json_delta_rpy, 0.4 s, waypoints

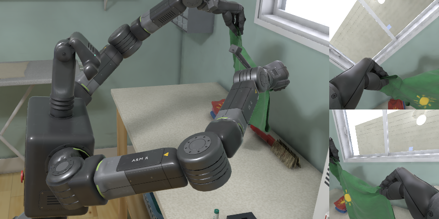R 655 -16 1239, 29 76 -58, 90 0 44, 0, tips 14 40 125, 21 53 126, 4 50 127, -13 47 122, -28 49 109. L 654 205 1337, 44 9 -89, -90 0 -44, 0, tips 14 -40 125, 22 -51 126, 4 -50 126, -12 -47 122, -28 -48 110. Base. Camera 15 -1046 1638, 27 88 -40, 96 -28 3

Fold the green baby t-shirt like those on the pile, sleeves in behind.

{"right": {"position": {"x": 30.7, "y": 9.6, "z": -14.7}, "rotation": {"roll": -0.8, "pitch": -2.3, "yaw": -0.8}, "thumb": {"thumb_x": 2.7, "thumb_y": 20.8, "thumb_z": -8.4}, "index": {"index_x": -0.5, "index_y": -12.3, "index_z": -4.4}, "middle": {"middle_x": 0.5, "middle_y": -7.9, "middle_z": -3.5}, "ring": {"ring_x": 0.0, "ring_y": -0.1, "ring_z": 0.0}, "little": {"little_x": 0.1, "little_y": 0.0, "little_z": 0.0}}, "left": {"position": {"x": 29.7, "y": 7.8, "z": -8.3}, "rotation": {"roll": -0.7, "pitch": -2.3, "yaw": 0.0}, "thumb": {"thumb_x": 2.3, "thumb_y": -20.4, "thumb_z": -7.8}, "index": {"index_x": -2.4, "index_y": 12.4, "index_z": -5.1}, "middle": {"middle_x": 0.5, "middle_y": 6.1, "middle_z": -3.0}, "ring": {"ring_x": 0.0, "ring_y": -0.4, "ring_z": -0.4}, "little": {"little_x": 0.1, "little_y": 0.0, "little_z": 0.0}}, "base": {"forward": 0.0, "left": 0.1, "turn_left": 0.0}}
